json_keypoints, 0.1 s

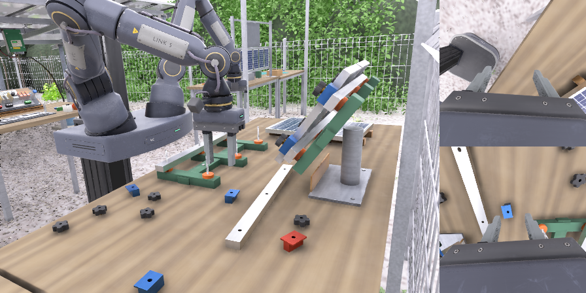R 539 -246 113, -1 0 -100, -100 -6 1, 46. L 217 459 103, 1 0 -100, 87 49 1, 80. Base. Camera 910 -874 362, -49 82 -29, 87 50 -5
{"right": {"points": [539.3, -246.3, 232.7, 571.4, -244.2, 112.5, 505.7, -248.3, 112.9]}, "left": {"points": [215.9, 458.5, 222.8, 260.3, 483.4, 103.2, 173.0, 434.7, 102.4]}, "base": [0.0, 0.0, 0.000]}

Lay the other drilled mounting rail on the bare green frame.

{"right": {"points": [587.5, -278.0, 229.5, 620.6, -275.9, 109.6, 554.9, -280.5, 109.5]}, "left": {"points": [215.9, 458.7, 222.7, 260.2, 483.6, 103.0, 172.9, 434.9, 102.3]}, "base": [0.0, 0.2, 0.000]}
